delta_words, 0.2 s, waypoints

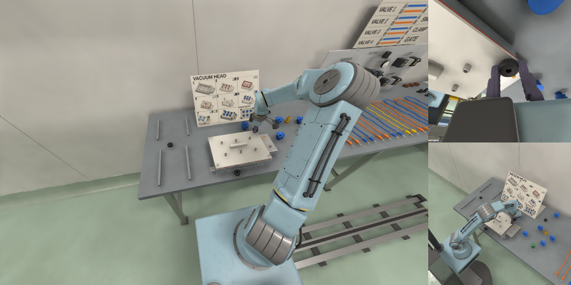R 225 545 570, 0 100 0, 46 0 89, 29. Base. Camera 625, 0 75 66, 100 0 0

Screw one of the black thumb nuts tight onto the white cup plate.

R left 5 away 4 cw 26 close 8 B500500500
